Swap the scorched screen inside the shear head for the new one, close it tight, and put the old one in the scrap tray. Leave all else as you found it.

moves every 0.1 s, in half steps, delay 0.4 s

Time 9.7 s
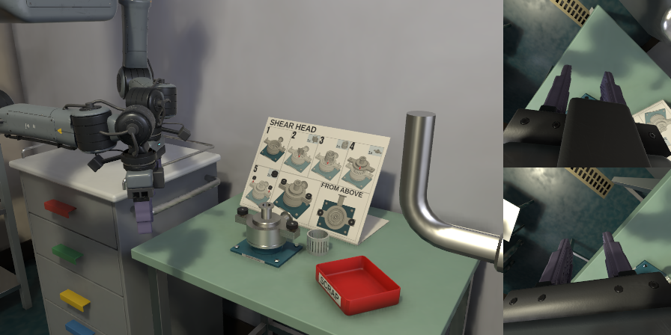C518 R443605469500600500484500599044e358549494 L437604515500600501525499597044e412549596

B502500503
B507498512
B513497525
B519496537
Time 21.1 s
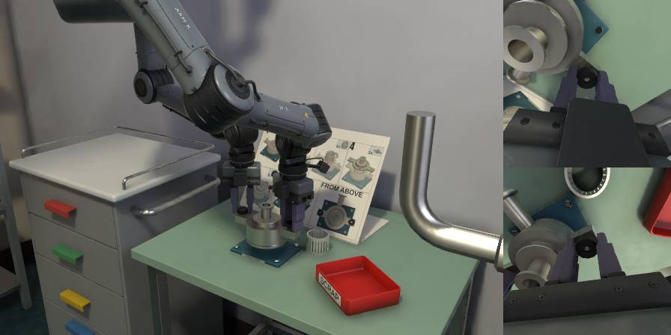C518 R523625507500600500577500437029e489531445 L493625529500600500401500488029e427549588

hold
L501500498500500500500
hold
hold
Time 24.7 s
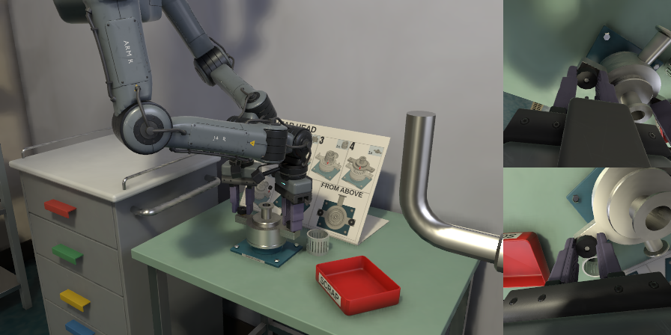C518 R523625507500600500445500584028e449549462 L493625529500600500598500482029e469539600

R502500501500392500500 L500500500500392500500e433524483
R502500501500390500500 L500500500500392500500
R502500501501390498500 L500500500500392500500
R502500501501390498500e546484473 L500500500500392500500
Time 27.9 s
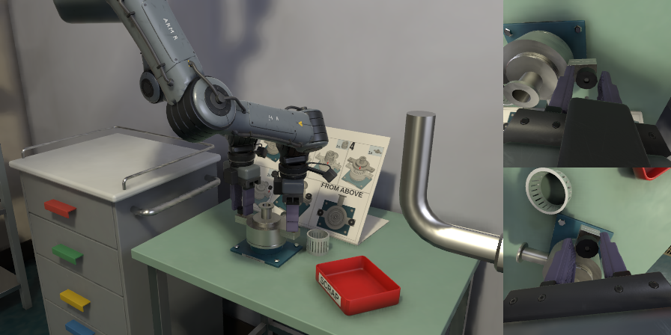C518 R524625507500600500471500404036e475541449 L493624529500600500451500587036e434549592

R502500501498606499500 L500500500499608502500
R500500500498606499500 L500500500500608500500e562484514
R500500500500608500500 L502500501500606500500
R498500499500608500500 L500502500501606503500
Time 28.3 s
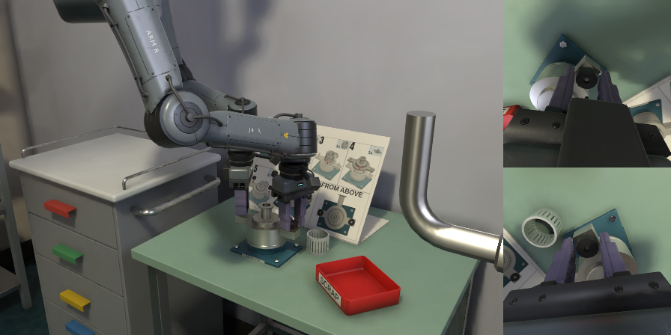C518 R524625507499600501409500458036e464546454 L492624529501600500532500595036e445547595

R500500500498606499500 L502500501501606503500e560474509
R502500501498606499500 L501498498500606500500
R500500500499600497486 L498500499500600500486
R500500500499566497500 L500500500499566502500
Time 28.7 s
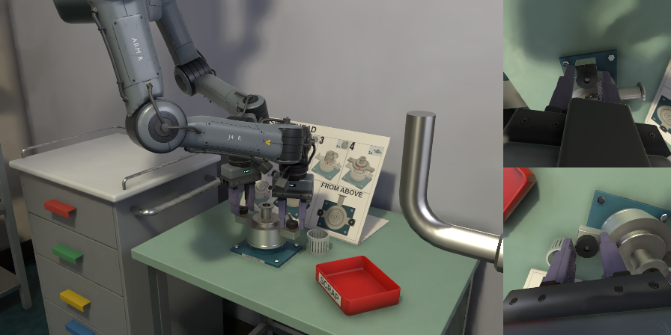C518 R523625507499600500408499540036e453548460 L492624529500600500592499539036e460543598

R500500500500528500500 L501500498499528502500
R502500501500508500500 L500500500500510500500
R500500500
hold
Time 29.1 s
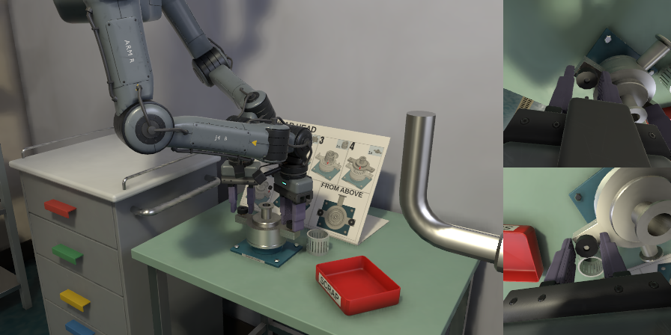C518 R523625507500600500455500589036e448549462 L493624529500600500596500471032e471537600

hold
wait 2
R500500500500454500500 L500500500500452500500e472516498
R500500500500406500500 L500500500500406500500
R500500500500392500500 L500500500500394500500e443530490
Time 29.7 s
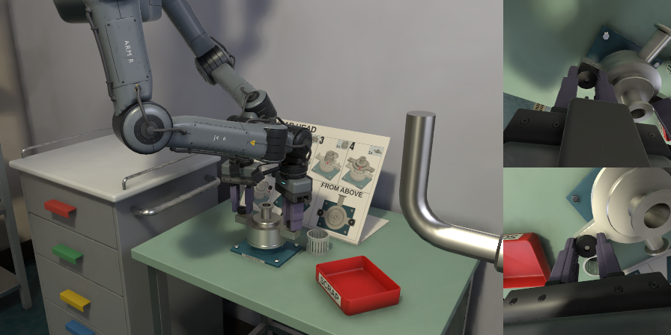C518 R523625507500600500459500591028e448549462 L493624529500600500594500467027e472537600

R500500500500392500500 L500500500500392500500
R500500500500392500500 L500500500500392500500
R500500500500392500500 L500500500500392500500e434522484
R502500501500392500500 L500500500500392500500
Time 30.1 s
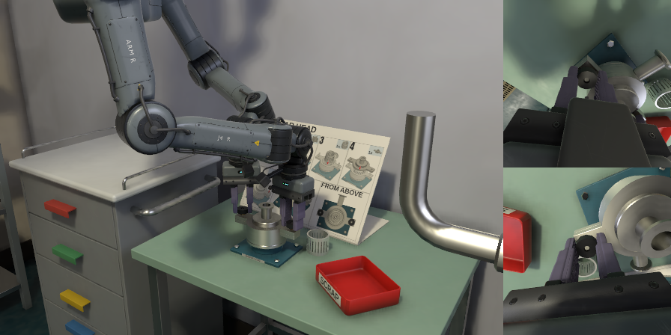C518 R523625507500600500416500555027e452549460 L492624529500600500597500522027e463542599

R502500501500392500500 L500500500500394500500
R502500501500392500500e547484476 L500500500500394500500e438514486
R502500501501392498500 L500500500500392500500
R502500501501392498500 L502500501500392500500
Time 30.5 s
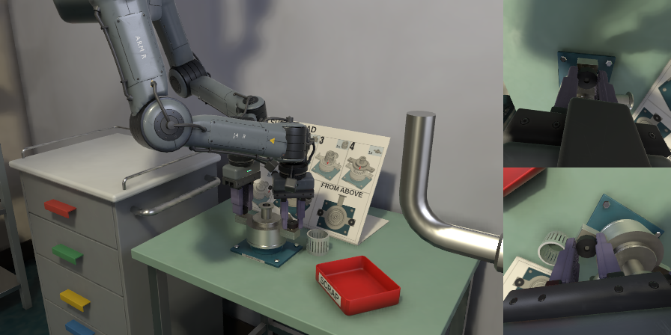C518 R523625507500600500403500474027e461546455 L492624529500600500548500588027e449546595

R502500501500394500500 L502500501500392500500
R502500501500394500500 L502500501500392500500
R502500501501392498500 L502500501500394500500
R502500501501392498500e539476483 L502500501500394500500
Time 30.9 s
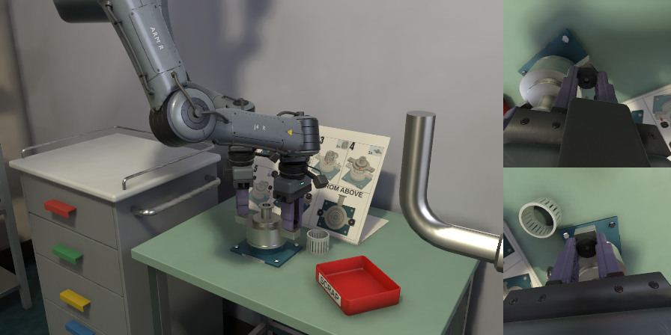C518 R523625507500600500455500411027e473542450 L492624529500600500467500594027e437549592

R502500501500392500500 L502500501500394500500
R502500501500392500500 L500500500500392500500
R502500501501394498500 L500500500500392500500
R502500501501394498500 L500500500500394500500
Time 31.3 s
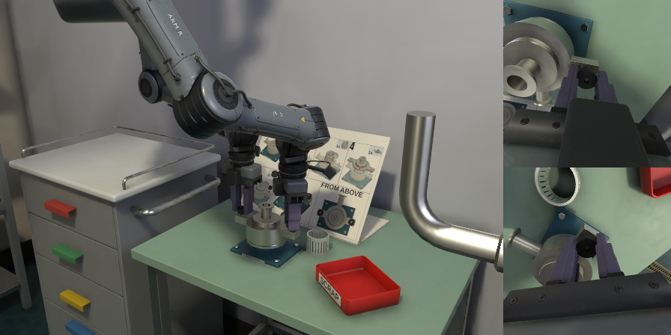C518 R523625507500600500535500406027e483536446 L492624529500600500408500539027e430549590

R502500501500400500510e528476498 L499500502500400500510
R500500500500434500509 L499500502500434500509
R500500500500470500500 L499500502500470500500
R501500503500490500500
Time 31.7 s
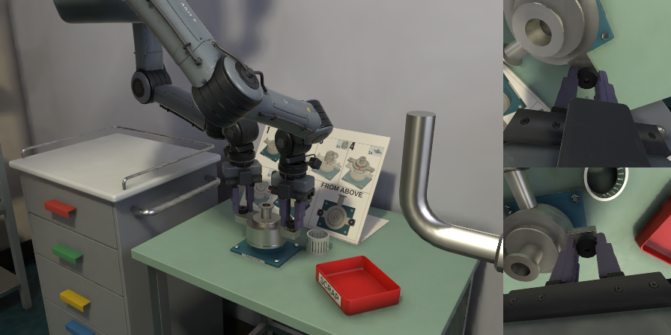C518 R523625507500600500593500464027e492529444 L493624529500600500410500457027e426549587

R500500504500506500500 L500500500500508500500
R501500503500546500500 L501500498500548500500
R500500500500588500500 L500500500500588500500
R500500500500606500500 L499500502500604500500
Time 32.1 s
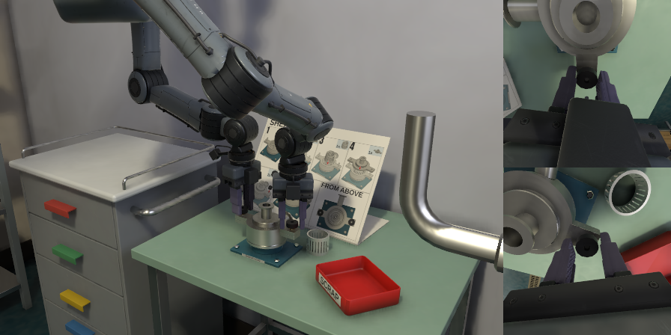C518 R523625507500600500600500495036e494527444 L492624529500600500428500431036e425549586

R500500500500608500500e461530503 L500500500500608500500
R500500500500606500500 L503500499500608500500
R500500500500608500500 L500500500500608500500
R502500501498608499500 L500500500500606500500e517500506
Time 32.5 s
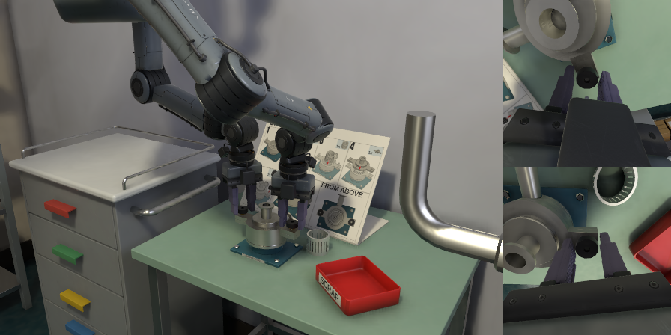C518 R523625507500600500582500442036e490531445 L492624529500600500402500480036e427549588

R500500500498608499500 L500500500499606502500
R498500499500608500500e447530517 L498500499499606502500
R500500500501606498500 L502500501500606500500
R499502502498606499500 L500502500500608500500
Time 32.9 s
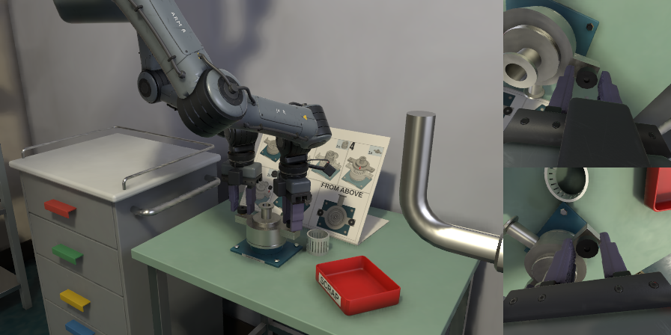C518 R524625507500600500512500401036e481537447 L493624529500600500420500560036e431549591

R502500501498608499500 L500500500500608500500
R502500501500608500500 L500500500499606502500
R500500500500606500500 L500500500499606502500
R498500499498606499500 L500500500500606500500
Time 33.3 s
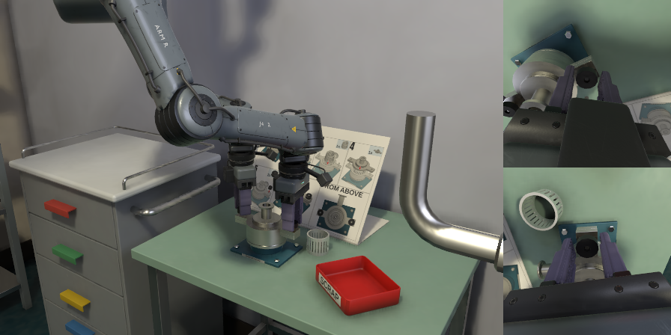C518 R523625507500600500435500424036e470543451 L492624529500600500491500600036e439549593

R500500500498606499500 L502500501500606500500e562480514
R500500500501606498500 L500500500501606503500
R500500500501606498500 L499500497499606502500
R500500500500606500500 L501500498500606500500e557472512
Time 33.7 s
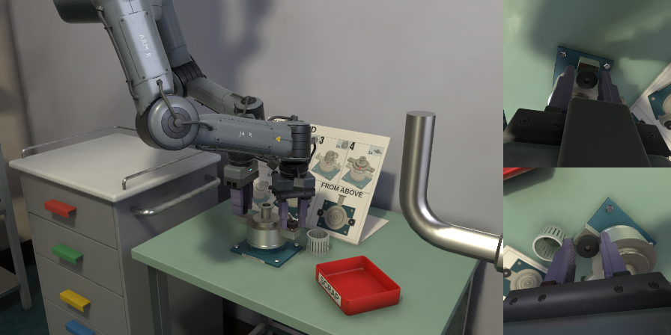C518 R524625507499600500400499499036e459547457 L493624529501600500568499573036e454545597

R501500503500600500486 L502500501500600500486
R500500500498566499500 L500500500499566502500
R500500500498530499500 L500500500499530502500
L500500500500510500500
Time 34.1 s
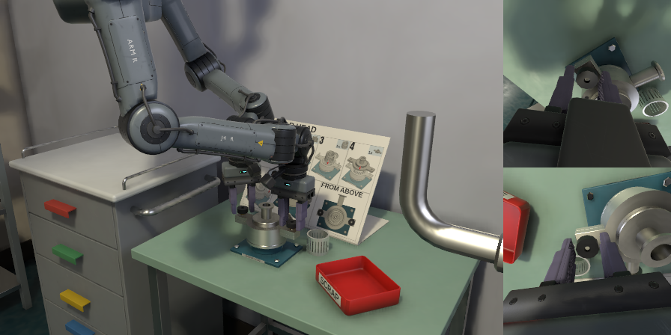C518 R524625507499600500432499573036e450549461 L493624529501600500600499499036e467540600

R500500500500492500500 L500500500500494500500
R500500500500452500500 L500500500500452500500
R500500500500412500500 L501500498500412500500e452526493
R500500500500396500500 L501500498500396500500
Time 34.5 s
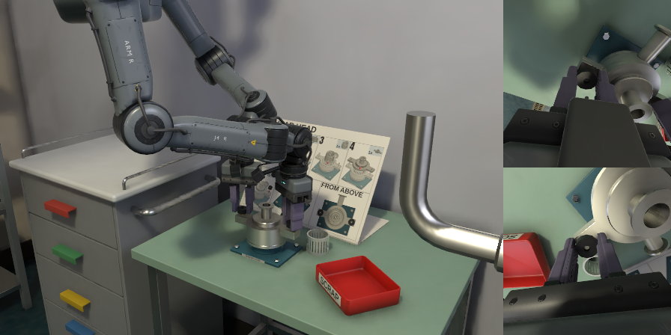C518 R523625507500600500459500591029e448549462 L493624529500600500594500467029e472537600

R500500500500392500500 L501500498500392500500
R500500500500390500500 L501500498500390500500e436526485
R500500500500390500500 L501500498500390500500
R500500500500392500500 L501500498500392500500
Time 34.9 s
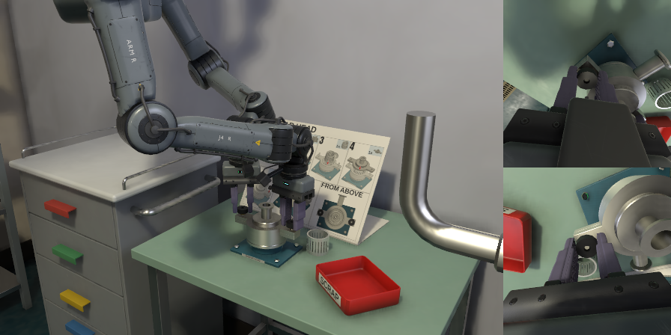C518 R523625507500600500417500555029e452549460 L492624529500600500598500522029e463541599

R500500500500394500500 L503500499498394499500e434518484
R502500501500392500500 L503500499498392499500
R502500501500392500500e550480475 L502500501500392500500
R502500501500392500500 L500500500500394500500
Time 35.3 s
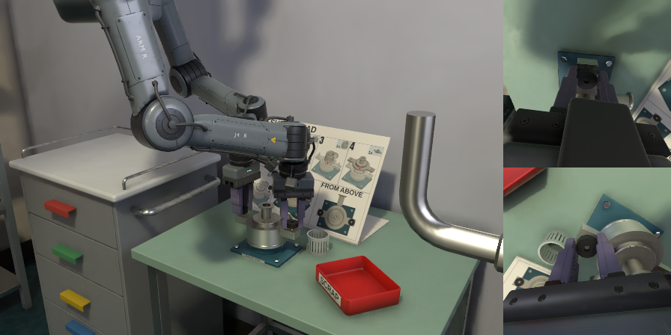C518 R523625507500600500403500474029e462546455 L492624529500600500548500588029e450546595

R502500501500394500500 L500500500500394500500
R502500501501394498500 L500500500500392500500
R502500501501392498500 L500500500500392500500
R502500501500392500500e540474486 L498500499500394500500
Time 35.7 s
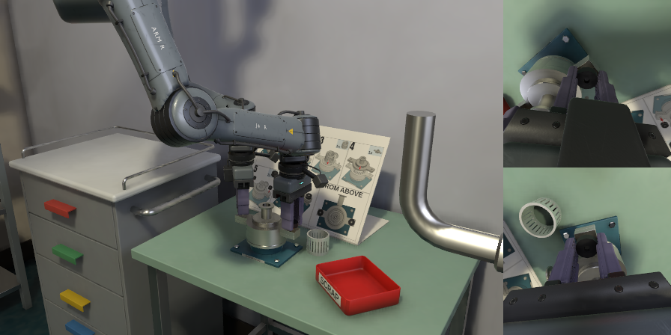C518 R523625507500600500455500411029e473542450 L493624529500600500467500595028e437549592

R502500501500394500500 L498500499500394500500
R502500501500394500500 L498500499500394500500
R502500501500392500500 L501500498500394500500
R502500501500392500500 L501500498500392500500
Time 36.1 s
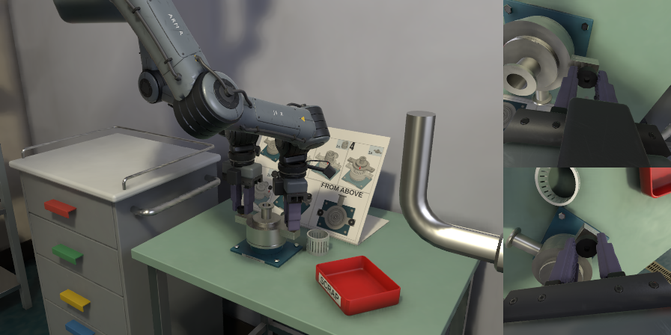C518 R523625507500600500536500407028e483536446 L493624529500600500408500539027e430549590

R502500501500400500510e527478495 L501500498500400500510
R502500501500434500507 L501500498500434500509
R502500501500470500500 L501500498500470500500
R502500501500490500500
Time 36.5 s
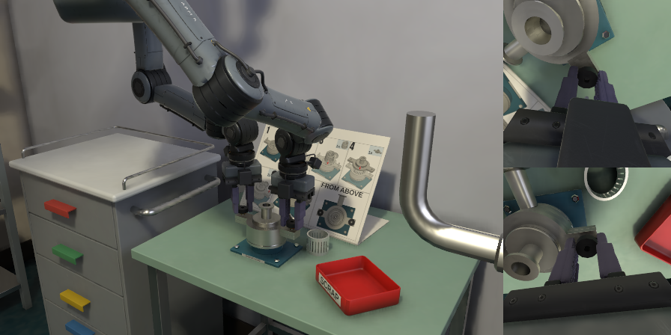C518 R523624507500600500593500464028e492529444 L492624529500600500410500457027e426549587

hold
R499500502 L500500500
L500500500500500500500
hold
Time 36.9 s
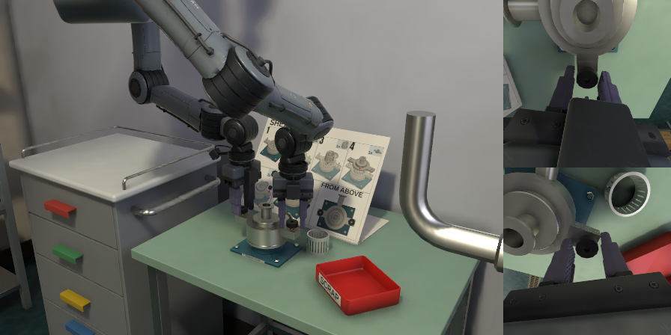C518 R524625507500600500600500495038e495527444 L493624529500600500428500431036e425549586

hold
R500500500500546500500 L500500500500548500500
R500500500500592500500 L500500500500594500500
R499500502500606500500 L501500503500606500500
R500500500500608500500 L500500500500606500500
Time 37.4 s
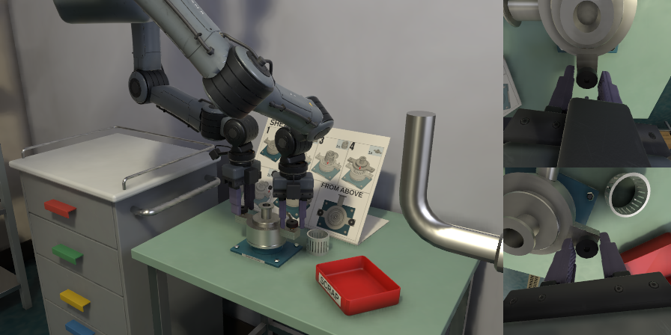C518 R524625507500600500600500495035e494527444 L493624529500600500428500431036e425549586

R501500498500608500500e457530506 L500500500500608500500
R500500500500608500500 L500500500499608502500
R497502501500608500500 L500500500499606502500
R500500500498606499500 L500500500500606500500e522500506
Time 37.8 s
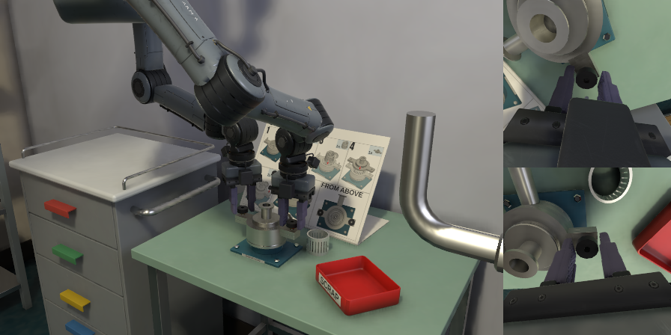C518 R524624507500600500576500435035e488532445 L493624529500600500400500491036e428549589

R501500498498606499500 L500500500500606500500
R499500502500608500500e448528521 L500500500499606502500
R500500500500608500500 L502500501500606500500
R500500500498606499500 L500500500500608500500
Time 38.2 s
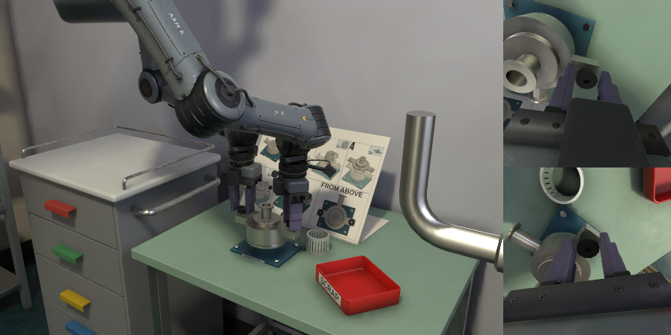C518 R524624507500600500502500400035e479539447 L493624529500600500427500568036e433549591

R500500500498606499500 L500500500499608502500
R500500500500608500500 L501500498499606502500
R500500500500608500500 L500500500500606500500e560482513
R500500500498606499500 L500500500500606500500
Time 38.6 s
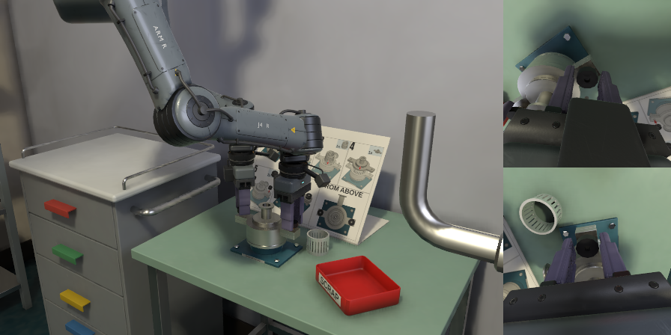C518 R523624507500600500427500432035e467544453 L492624529501600500501500600036e443548594

R500500500498606499500 L500500500499606502500
R502500501499606497500 L502500501500606500500e559476511
R502500501501606498500 L501500498500606500500
R498500499500600500484 L498500499501600503484
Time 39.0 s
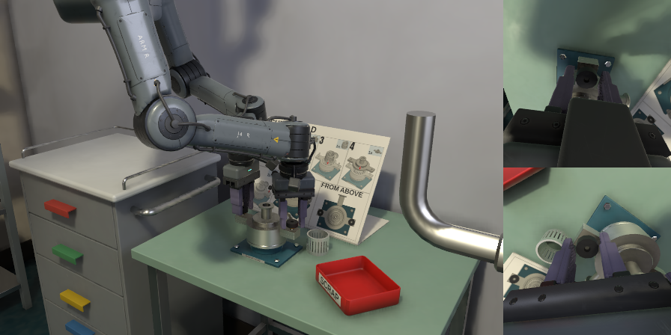C518 R524624507499600500400499509035e456548458 L492624529501600500575499566036e457544598

R500500500500566500500 L502500501500566500500
R502500501498528499500 L500500500500530500500
R500500500498508499500
R500500500500494500500 L501498498499494502500
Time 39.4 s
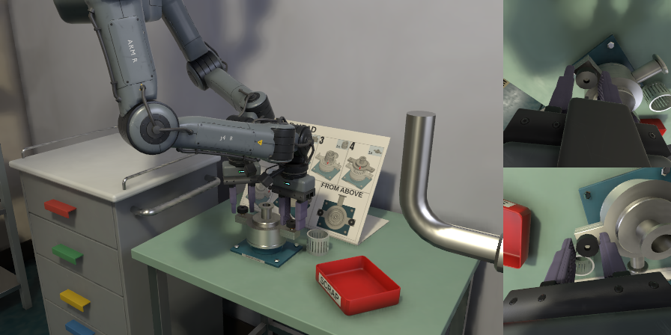C518 R523625507499600500440499580035e449549462 L492624529501600500599499489036e470538600

R500500500500454500500 L500500500500454500500e472514498
R500500500500412500500 L500498500500412500500
R500500500500394500500 L500498500500394500500e444528491
R500500500500390500500 L500498500500392500500
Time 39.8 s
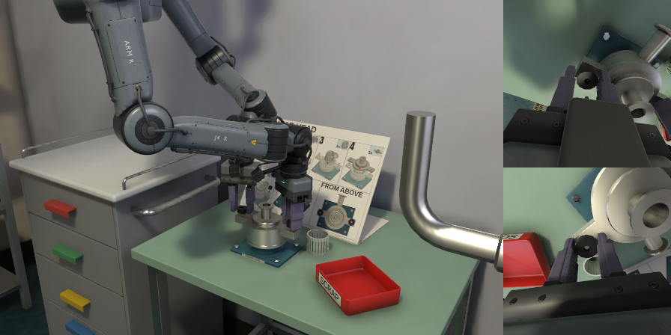C518 R523625507500600500458500591029e449549462 L493624529500600500595500468029e472537600

R500500500500390500500 L500498500500392500500e436526485
R500500500500390500500 L501498498500392500500
R500500500500390500500 L500498500500392500500
R500500500500390500500 L500498500500392500500e433520483
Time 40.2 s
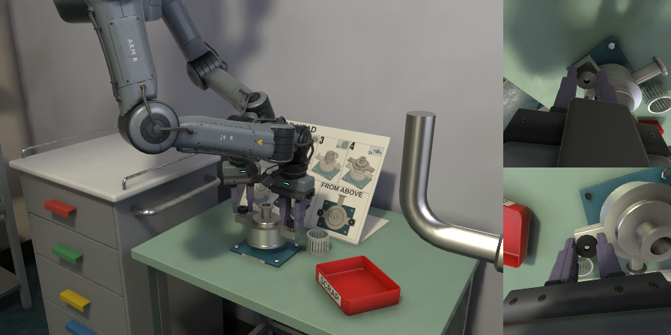C518 R523624507500600500412500547028e454548459 L492624529500600500595500532029e461543598

R500500500500392500500 L500498500500392500500
R500500500500392500500e550480475 L500498500500392500500
R500500500500390500500 L500500500500392500500
R500500500500392500500 L500500500500394500500
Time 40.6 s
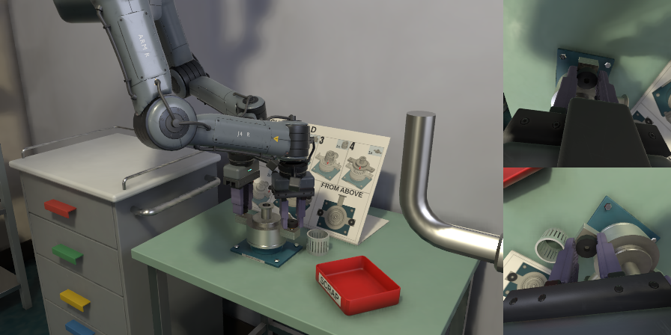C518 R523624507500600500411500455028e465545454 L492624529500600500529500596029e446547594

R500500500500392500500 L500500500500394500500
R500500500500392500500e544474483 L500500500500392500500
R502500501500392500500 L500500500500392500500
R502500501500392500500 L500500500500392500500
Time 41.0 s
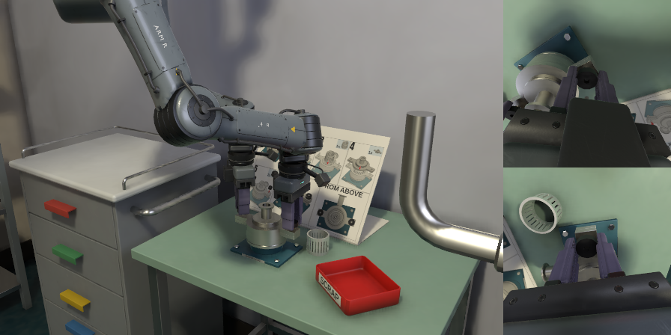C518 R523624507500600500463500407028e476540448 L492624529500600500457500591029e435549592

R502500501500394500500 L500500500500394500500
R502500501500394500500e532476493 L500498500500394500500
R502498501500392500500 L500498500500392500500
R500496500500392500500 L500496500500392500500
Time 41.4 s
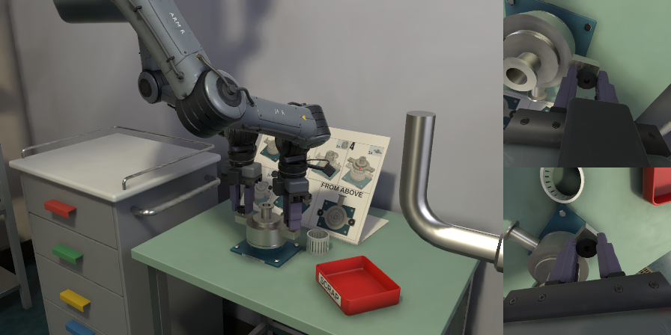C518 R523624507500600500554500416028e486534445 L493624529500600500402500519029e429549590

R500494500500392500500 L500494500500394500500
R500494500500400500500 L500492500500402500500
R500492500500440500500 L500492500500440500500
R499496502500480500500 L500492500500480500500
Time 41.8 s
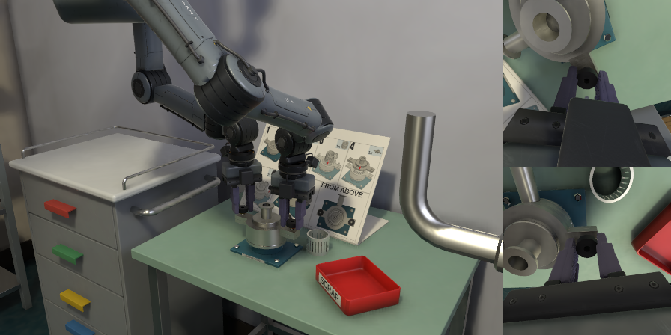C518 R523624507500600500596500473028e494528444 L493624529500600500415500448029e426550587

hold
hold
R502482501 L500482500
R502466496500504500500 L498466504500504500500
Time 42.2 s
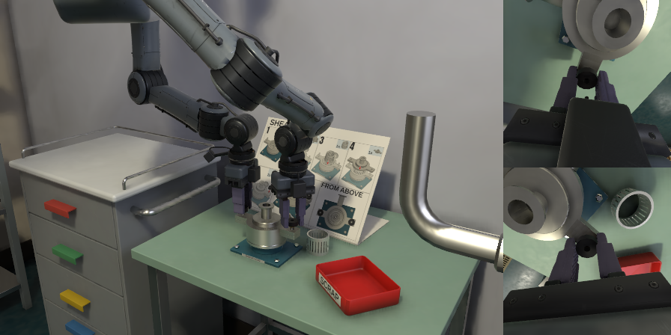C518 R523623507500600500595500531028e498523443 L493623529500600500457500410029e424549585

R498464477500524500500 L497466521500518500500
R493474454500546500500e478504454 L491474542500532500500
R490488429500556500500e465504434 L483488567500538500500
R489504412499556502500e460500427 L479506581500540500500
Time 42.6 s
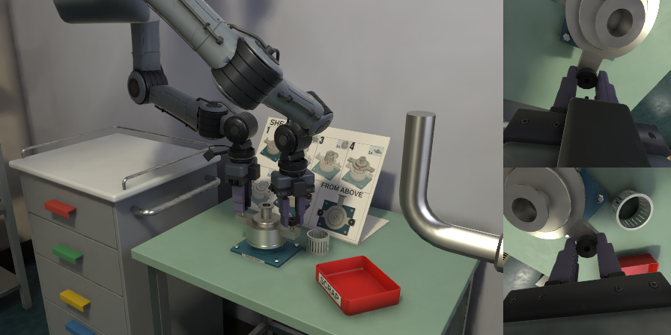C518 R524620507500600500595500531028e499522442 L492620529500600500457500410029e424549587

R493534423500556500500 L484540566500538500500
R495564446500556500500 L490572540500538500500
R496586471500556500500 L496588518500538500500e503502488
R499594493501554498500 L499592506500538500500e519504489
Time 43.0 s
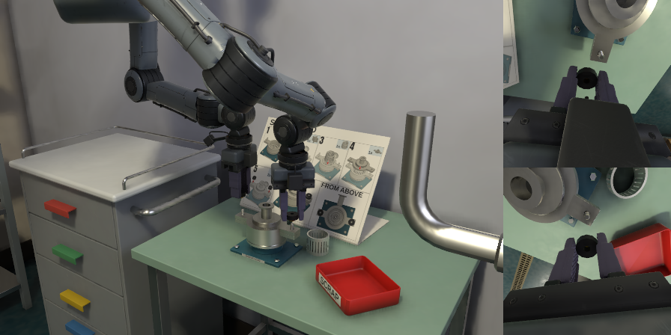C518 R522616495500600500600500497028e492523428 L490616541500600500436500423029e415548594

R499586502501554498500 L502580501500538500500e529504496
R501570503501554498500 L502562501501538498500e530504503
R502548501500542500500 L500542500498530499500e521502503
R500528500500526500517 L498526499498518499517
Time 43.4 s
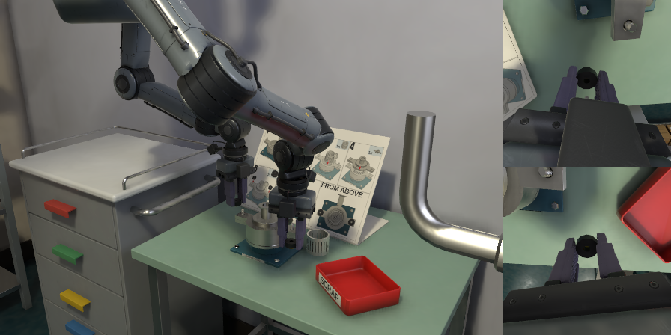C518 R521631484499600500589501455028e485528429 L488632549499600500416499445029e415548592

R500512500499512497500 L502510501500508500500
L500502500
R500500500500500500500
hold
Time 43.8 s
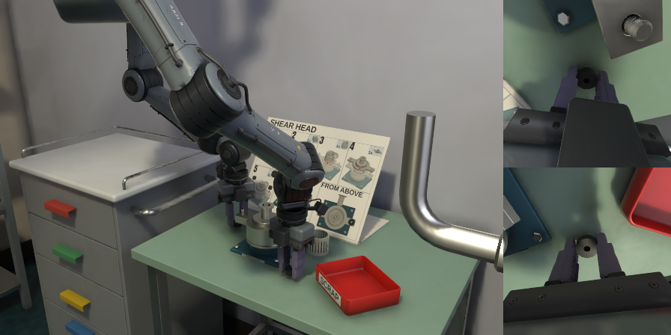C518 R521645484499600500568501426028e482533435 L488645549500600500405500468029e420548593

hold
hold
hold
R502478501 L500470500
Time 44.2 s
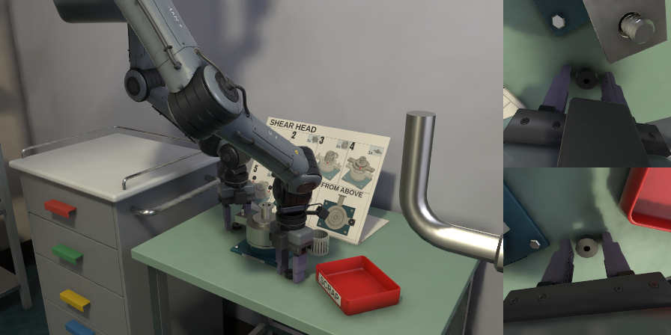C518 R521646484500600500565500424045e481534435 L488645549500600500405500470046e421549593

R502452501 L500436500
R501434498 L500416500500496500500
R498424499500500500532 L500404500500494500500
R500420500 L500398500500492500500
R500424500 L504402495500490500516
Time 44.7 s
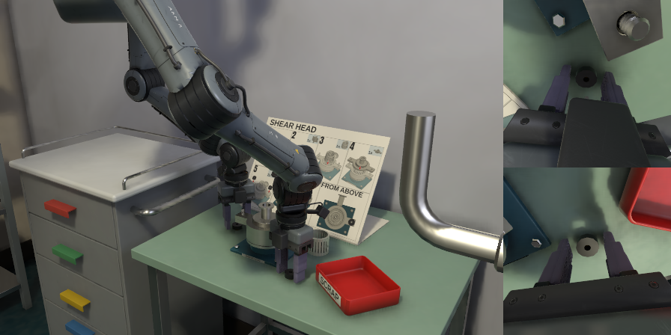C518 R521642485500600500565500424045e481532432 L488640549500600500405500470046e418548594

R500436500 L520424472502490501500
R500452500499506502500 L539448443502490501500
R501476498499540502500 L551472422500490500500
R500494500499576502500e480520510 L553492417500490500500
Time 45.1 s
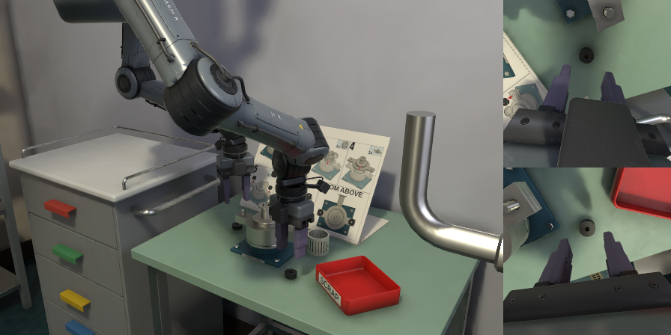C518 R521625485501600500565500424045e482529425 L488619548500600499406500465046e412547595

R497502501499592502500 L554500415500490500500
R499500502500588500500 L553506417500490500500
R503500499500554500500 L542530436500492500500
R500500500500518500500 L526552459498492499500
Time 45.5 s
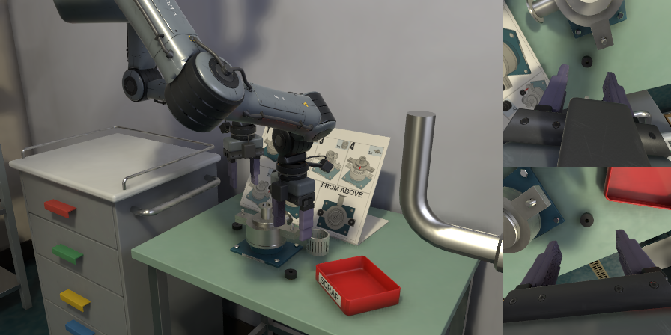C518 R521617484501600500547500412078e480530425 L497609535500600500409500458062e426549587

L510554483498492499500
L503540495500494500460
L500524500500496500460
R500500500 L499510502498498499460
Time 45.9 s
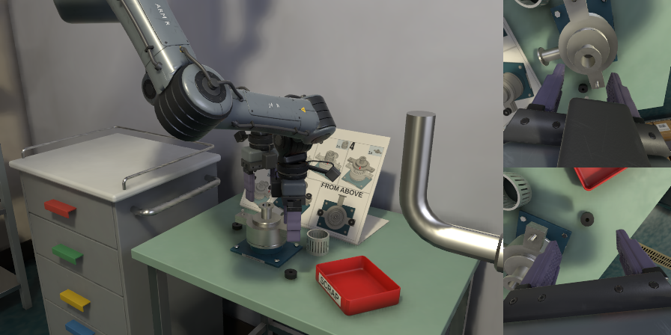C518 R521617484500600500498500400077e478532427 L507614519500600500413500451062e439549576

L499504502
hold
L500500500500500500468
hold
